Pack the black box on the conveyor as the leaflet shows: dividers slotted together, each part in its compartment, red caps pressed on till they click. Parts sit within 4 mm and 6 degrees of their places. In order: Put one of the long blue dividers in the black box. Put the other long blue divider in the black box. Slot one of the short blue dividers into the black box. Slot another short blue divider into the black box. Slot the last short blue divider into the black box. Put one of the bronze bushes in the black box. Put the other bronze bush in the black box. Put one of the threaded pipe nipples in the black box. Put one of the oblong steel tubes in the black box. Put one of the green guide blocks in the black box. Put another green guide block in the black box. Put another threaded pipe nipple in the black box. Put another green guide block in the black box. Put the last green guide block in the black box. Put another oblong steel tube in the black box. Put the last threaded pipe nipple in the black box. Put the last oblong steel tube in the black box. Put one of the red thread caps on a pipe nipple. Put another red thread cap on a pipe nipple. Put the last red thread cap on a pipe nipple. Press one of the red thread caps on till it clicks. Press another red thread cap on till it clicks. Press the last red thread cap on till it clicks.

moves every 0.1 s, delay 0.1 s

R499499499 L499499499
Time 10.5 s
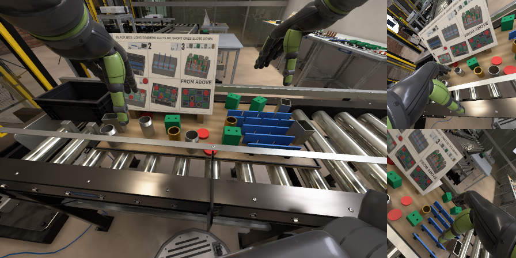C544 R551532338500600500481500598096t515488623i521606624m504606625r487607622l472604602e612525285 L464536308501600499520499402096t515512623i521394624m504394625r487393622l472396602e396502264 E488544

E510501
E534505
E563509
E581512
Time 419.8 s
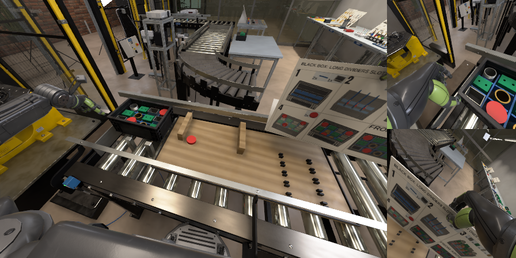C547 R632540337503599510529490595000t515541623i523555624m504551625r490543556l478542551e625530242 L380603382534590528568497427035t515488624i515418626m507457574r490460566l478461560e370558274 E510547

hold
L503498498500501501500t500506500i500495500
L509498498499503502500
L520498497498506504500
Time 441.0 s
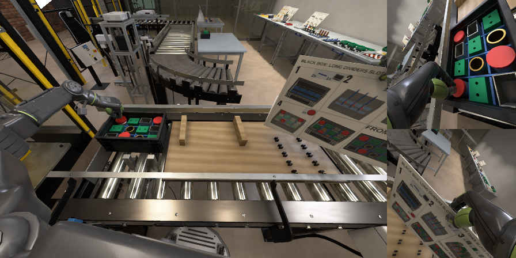C547 R632540337503599510529490595000t517540624i523556625m506550624r490543556l478542551e625530242 L399616384494598516411502455000t515461624i517450625m507457568r490459561l479460555e382561294 E510547

Rm499487491 L500499499
hold
Li501503499
L500499499
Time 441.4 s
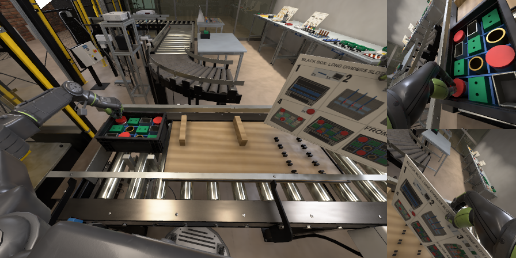C547 R632540337503599510529490595000t518541624i524556625m506549624r490543556l478542551e625530242 L399617384494598516411502455000t515461624i517449625m507457568r490459561l479460555e382561294 E510547

Rt501524489 L499500500
L499502500
L500503499
L500504499
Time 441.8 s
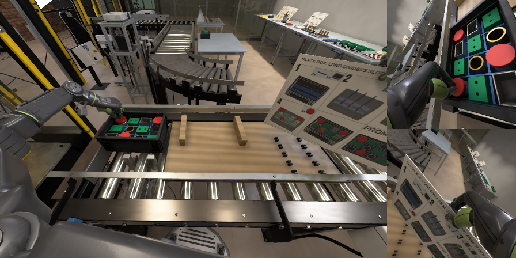C547 R632540337503599510529490595000t518541624i524556625m507549624r490543556l478542551e625530242 L398617384494598516411502455000t515461624i518449625m507457568r490459561l479460555e382561294 E510547

L500504499
L500506499t501493497i501506497
Rt500524489m498487492 L499508499t501488496i501510496m500499498r500499498l500499498
L499510499i501510496m500500497r500500497
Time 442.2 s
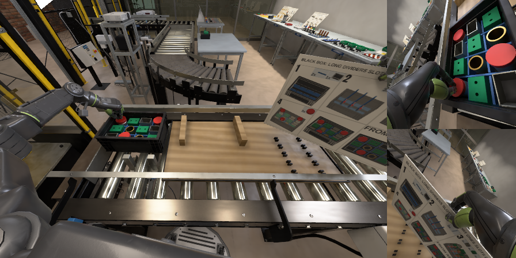C547 R632540337503599510529490595000t518541624i524556625m507549624r490543556l478542551e625530242 L398618385494598517411503455000t514462624i518450625m507457568r490459561l479460555e382562295 E510547

L498512498
L498513498m500500497r500499497l500499498
L498515499t503488496i502510496
Rt499524489m499488493 L498517499m500499498l500499498
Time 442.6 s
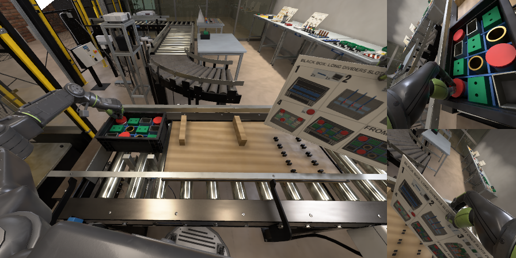C547 R632540337503599510529490595000t518541624i524556625m506550624r490543556l478542551e625530243 L398618385494598518411503454000t513461624i517451625m507456565r490459558l479459553e382563296 E510547

L498501501500500500500
L498501499498500500500
R498498501 L498502499499500500500m500499499r499499499
Li500510496
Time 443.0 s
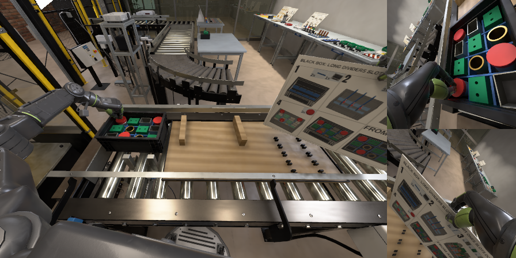C547 R632540337503599510529490595000t517541624i524556625m507550625r490543556l478542551e625530242 L398618385495598517411503454000t514460624i519451625m507455563r490457556l478458551e382562295 E510547

hold
hold
L498494499499500500500
L499486498
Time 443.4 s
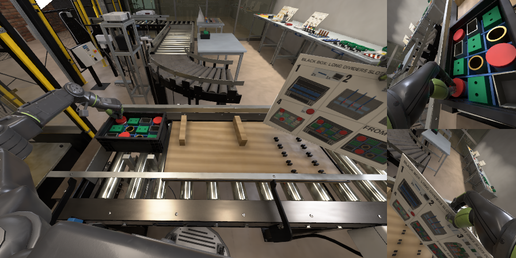C547 R632540337503599510529490595000t517541624i524556625m507550625r490543556l478542551e625530242 L398618385494598517411503454000t514460624i517451625m507455563r490457556l478458551e382562295 E510547

Rt498524489 L504478492499502500500
L508475482498503499500
L513481471496505498500
L519490462494506497500
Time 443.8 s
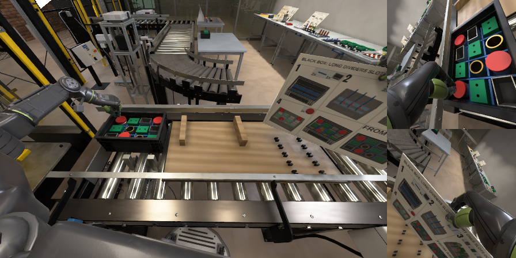C547 R632540337503599510529490595000t517541624i524556625m507550625r490543556l478542551e626530241 L400611380495599515410502456000t514460624i517451625m507455563r490457556l478458551e380559291 E510547

L522497456492507497500
L522500456492507497500
Rt497524488 L519504461493507497500t502492498i501507498m500500499r500500499l500500499
L516509467494506497500t502497499i501503499m500501501r500500501l500500501
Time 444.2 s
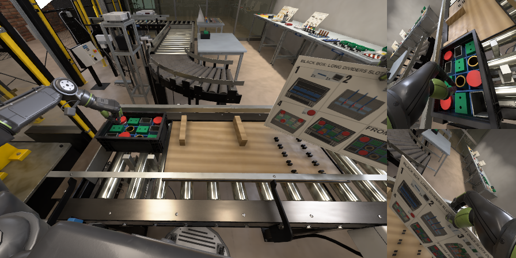C547 R632540337503599510529490595000t517541624i524556625m507550625r490543556l478542551e625530242 L408609364499600506406501465000t514460624i517451625m507455563r490457556l478458551e374558282 E510547

L510514479496504498500i501502499m500501503r500501502l501501502
L504517489t501498499i501500500m500501505r500502504l501502504
L501514496m500501505r500502504l501502504
L500509498t501496499m500501504r500501504
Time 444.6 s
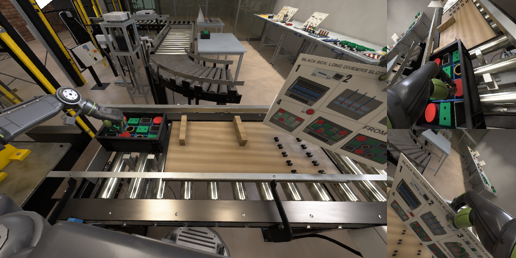C547 R632540337503599510529490595000t517540624i524556625m507550625r490543556l478542551e625530242 L413614354501600500404501471000t514462624i518452625m507456565r490458558l478459553e372558278 E510547

Li500500499
Lr500500501
hold
hold
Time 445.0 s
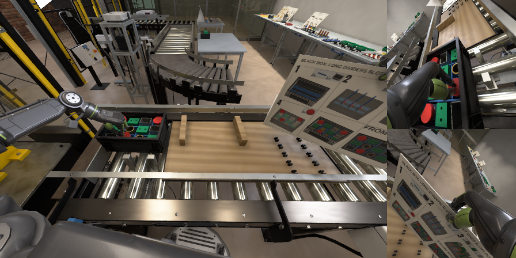C547 R632540337503599510529490595000t517540624i524556625m507550625r490543556l478542551e625530242 L413617353501600499404501471000t514463624i518452625m507457569r490459561l478460555e372559278 E510547

Rt496524489 Li500499500
hold
L500500500
Lt501496498
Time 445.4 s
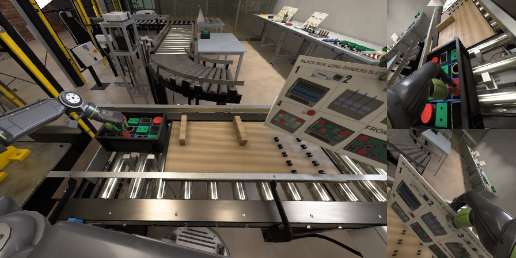C547 R632540337503599510529490595000t516540624i524556625m507550625r490543556l478542551e625530242 L413617353501600499404501471000t514463624i518452625m507457569r490459561l478460555e372559278 E510547

L501502500m500500501l500500501
L500503500
L500504499m500499500l501500500
L500505498t500495498i500500499
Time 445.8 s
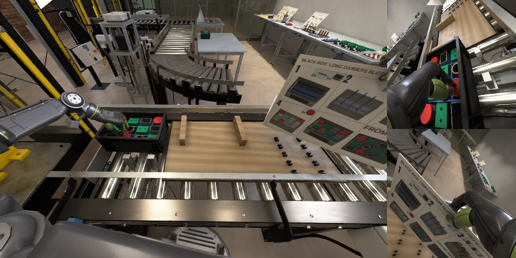C547 R632540337503599510529490595000t516540624i523556625m507550625r490543556l478542551e625530242 L413618354501600499404501471000t514463624i518452624m507457570r490459561l478460556e372559279 E510547

L500507498t501490497i501504498m500500498r500500499l501499498
L500509499t501489496i501506497m500500497r500499497l500499498
L500511499l500500498
L499513499i501504497m500500497r500499497l500500498
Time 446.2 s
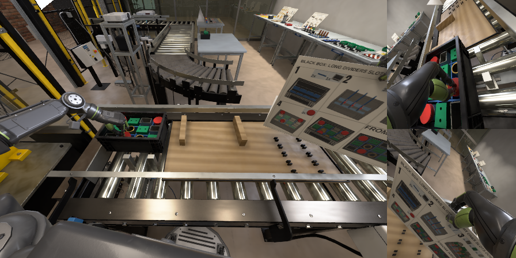C547 R632540337503599510529490595000t516540624i523556625m507550625r490543556l478542551e625530243 L413618355501600500404501471000t514463623i519453624m507456568r490459560l479460555e372559280 E510547

L499514499m500500497r500499497l500499498e501500503
L498516499t501492497i501504497l500499498
L498500500t501491497i500505497m500499498
Lt501490497i500505497
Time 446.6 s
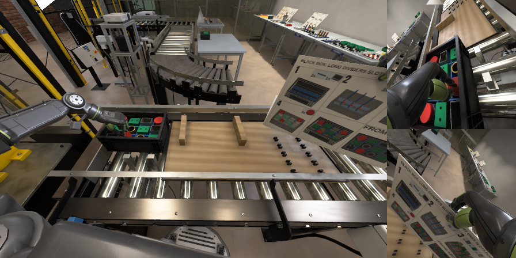C547 R632540337503599510529490595000t516540624i523555625m507550625r490543556l478542551e625530244 L413619355501600500404501471000t514461622i520453624m507456564r490458557l478459552e372559281 E510547

Lt502489498m500499499r500499499
Rt495525488i498489495m498489493 L499501498i499505497l500499499
Lt502488497i499506497
hold
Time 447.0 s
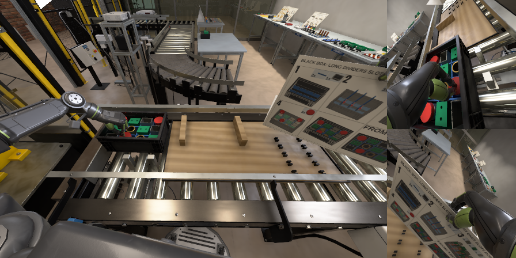C547 R632540337503599510529490595000t516540624i523556625m506550625r490543556l478542551e625530242 L414618354501600499404501471000t514462623i520454624m507455563r490457556l478459551e372559279 E510547

Rt497524489i498490496m502491495 L499498498t502492498i500502499m500500499r500500499l500500499
L499491498t502496499i500498500m500500501r500501501l501501501
L503482502t502496499m500501502r500501502l501501502
Rt499523489m501486492 L509475507500499500500t502496499i500498500m500501504r500501503l501501503
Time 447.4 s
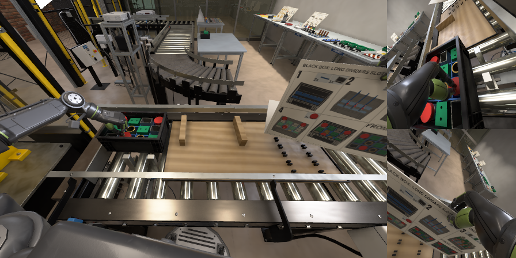C547 R632540337503599510529490595000t513541623i523555624m503552625r490543556l478542551e625530242 L413618354501600499404501471000t512462624i518454624m507455563r490457555l478458550e372558279 E510547

L520477514500497500500r500501503l501501503
L531485522500496500500m500500503
L538494528500495500500t502497499r500501502
L540498530500494500500i500498500l500500501
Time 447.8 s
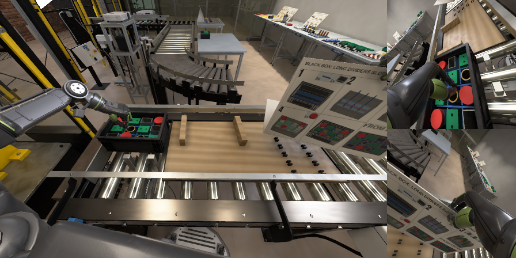C547 R632540337503599510529490595000t513541623i523554624m503553626r490543556l478542551e626530242 L422609360501600499405501468000t513462624i518453624m507456567r490458559l479460554e375558285 E510547

L540498531501494500500i500498500
L540498530501495500500i500498500
L538501527501495500500
L533505524501495501500
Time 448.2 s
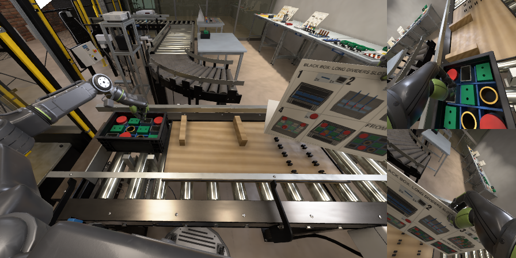C547 R632540337503599510529490595000t513541623i523554624m503553625r490543556l478542551e625530242 L439609373501600499408501460000t513463624i519453624m507456568r490459560l478460555e385560298 E510547

L523510517
L512516509501498500500
L504517502i500498500
L500511499
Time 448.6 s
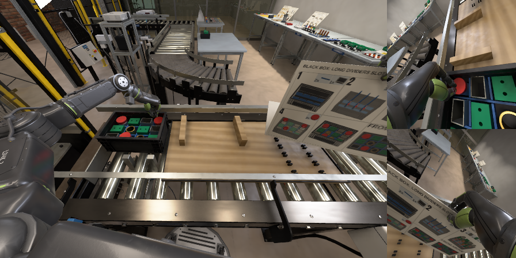C547 R632540337503599510529490595000t513541623i523554624m503553625r490543556l478542551e625530241 L449613381501600499411500455000t513463624i519453624m507456568r490459560l478460555e393563306 E510547

L498505499t501497499
Li500498500
L500500499
hold
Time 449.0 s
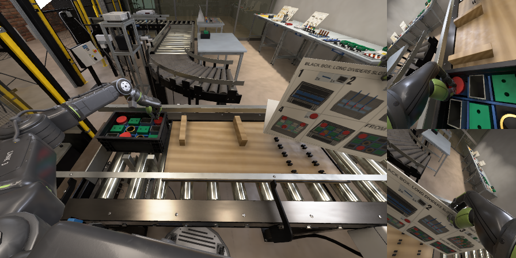C547 R632540337503599510529490595000t513541623i523554624m503553625r490543556l478542551e625530242 L450617381501600499411500455000t513463624i519453624m507456568r490459560l478460555e394564306 E510547

hold
hold
Rt500523489i498490495 L500499499i500497500
L501500499i500497500
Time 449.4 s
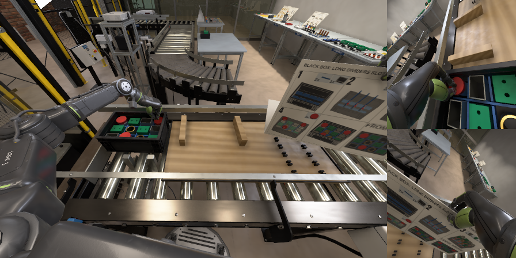C547 R632540337503599510529490595000t513541623i523554624m503553625r490543556l478542551e625530242 L450617381501600499411500455000t513463624i519453624m507456568r490459560l478460555e394564306 E510547

L502501500
L502502500i500498500
L501503499i500498500
L500504499t501498499
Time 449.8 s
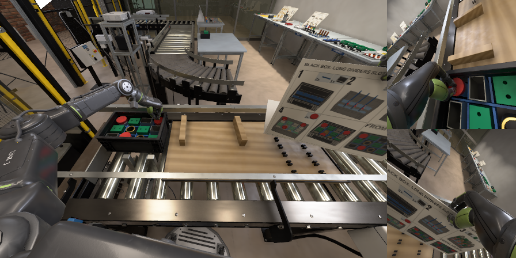C547 R632540337503599510529490595000t513541623i523554624m503553625r490543556l478542551e625530242 L451618382501600499411501455000t513463624i519452625m507456568r490459560l478460555e395565307 E510547

L499504499
L499507498t502494498i501501499
L499509498t502490496i502505497m500500499r500499498l500500499
L499511498i501505497m500500497l500499498
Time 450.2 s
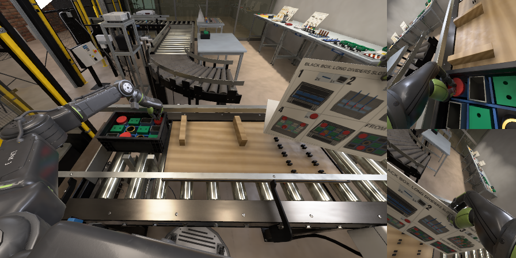C547 R632540337503599510529490595000t513541623i523554624m503553625r490543556l478542551e625530242 L451618382501600500411501455000t513463623i519453624m507456568r490459560l478460555e395565307 E510547

L499512499i501503497r500499497
Rt501523490m502485492 L499514499t502492498i500502498m500500497l500499498
L498515499i499503498m500499498r499499498l500499498
L497516498t502491498i499504498m500499498
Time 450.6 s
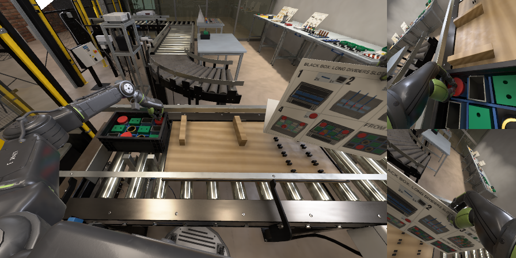C547 R632540337503599510529490595000t513541623i523554624m503553625r490543556l478542551e625530243 L452619383502600500411501455000t513461622i521454624m507456565r490458558l478459553e395566308 E510547

L495515499i498506498
L498500501500500500500t503491498i499507497
Lr500500499
L499503501
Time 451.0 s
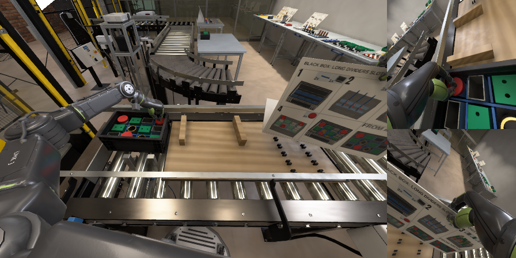C547 R632540338503599510529490595000t514541624i524554624m506553626r490543556l478542551e625530244 L452620383502600500411502455000t512459622i520452624m507455563r490457557l478458551e395566309 E510547

R499498499 Lt504491498
Li499508497
hold
Lt504490498i499509497
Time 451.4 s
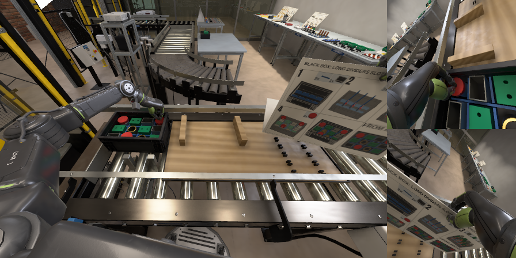C547 R632540337503599510529490595000t514541624i524554624m506553626r490543556l478542551e625530242 L452619382502600500411502455000t512459623i520452624m507455563r490457556l478458551e395566308 E510547

L498499499
L498492499
L498479497t505497499i501503499m500501502r500500501l501501501
L498467492t504514501i498483502m500502506r500501504l501502505
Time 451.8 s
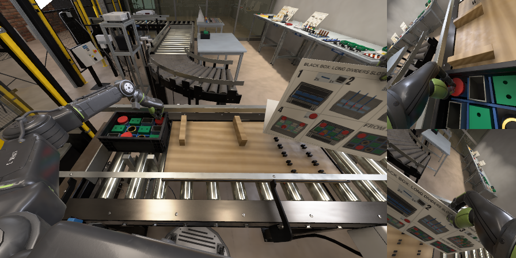C547 R632540337503599510529490595000t514541624i524554624m506553626r490543556l478542551e625530242 L452618382501600500411501455000t511459624i517452625m507455563r490457556l478458551e395565307 E510547

L498466481t505529501i498468501m500500508r500502508l501502507
L499470471t503531501i497463501m499499507r500501505l500501504
Rt501523489m499484491 L499475465500500499500t501521500i499477499m499499504
L499479464m500501504r500500502l500500502e480489480
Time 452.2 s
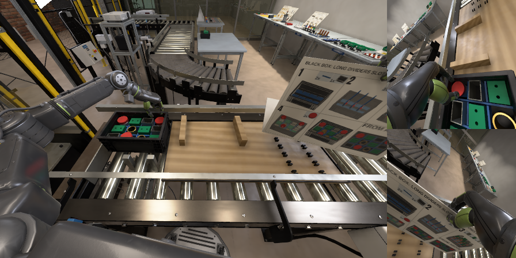C547 R632540337503599510529490595000t514541624i524554624m506553626r490543556l478542551e625530241 L452605375501600500411501455027t515482625i515424627m507455570r490459562l478460557e389560302 E510547

L499484470l500500502
L500489480
L500495490r500500502l501500501
L500498496
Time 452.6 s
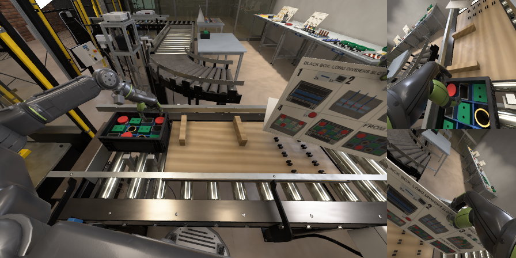C547 R632540337503599510529490595000t514541624i524554624m505552626r490543556l478542551e625530242 L452598364502600501411502455040t515491625i515416626m506456574r490459564l478460558e382557295 E510547

L499499498l501501501
Lr500501501
hold
R496498499
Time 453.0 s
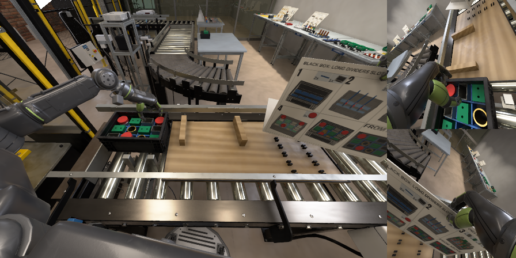C547 R632540337503599510529490595000t514541624i524554624m505552625r490543556l478542551e625530242 L452598362502600500411502455040t515491625i515416626m507457574r490459566l479461560e382557295 E510547

R491498500
R484499502500499500500
R477499504500498500500
R469500506500497500500
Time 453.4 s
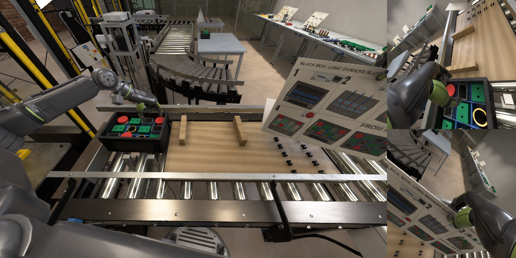C547 R629540338503599510529490595000t514541624i524554624m505552625r490543556l478542551e625530242 L452598362502600500411502455040t515491625i515416626m507457574r490460566l479461560e382557295 E510547

R462500507500497500500
R457500508500497500500
R456501508501497500500
R456501509501497501500e492491514
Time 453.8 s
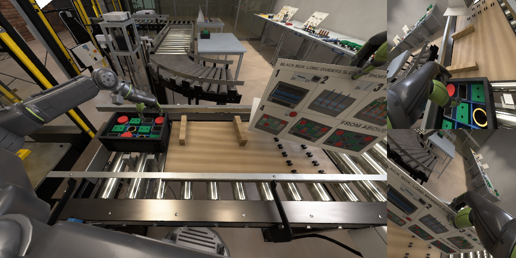C547 R614541341503599510525490596000t514541624i524554624m505552625r490543556l478542551e623528246 L452598362502600500411502455040t515491625i515416626m507457574r490460566l479461560e382557295 E510547

R456501509500497501500e490489515
R456501508500497500500
R456501508500496500500
R456501509500496500500
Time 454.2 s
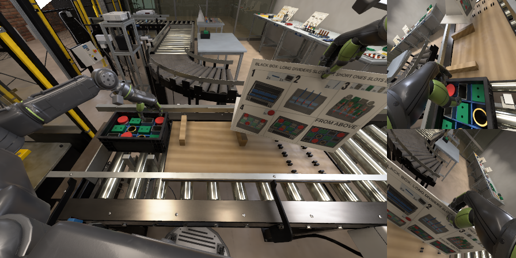C547 R595543346502599510520490597000t514541624i524554624m505552625r490543556l478542551e620524252 L452598362502600500411502455040t515491625i515416626m507457574r490460566l479461560e382557295 E510547

R456501509500497500500
R456501508501497501500
R456501508501497501500
R457502508500497500500e480489521
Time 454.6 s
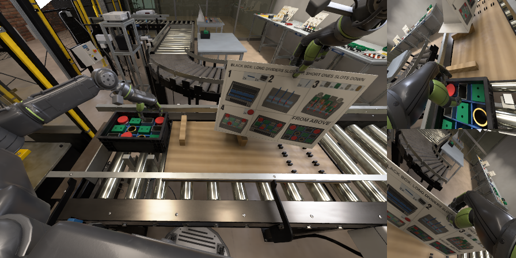C547 R577544351502599510516490598000t514541624i524554624m505552625r490543556l478542551e614521261 L452598362502600500411502455040t515491625i515416626m507457574r490460566l479461560e382557295 E510547

R457502508500496500500e478489521
R458501508
R458501508500497500500
R457501508501496500500
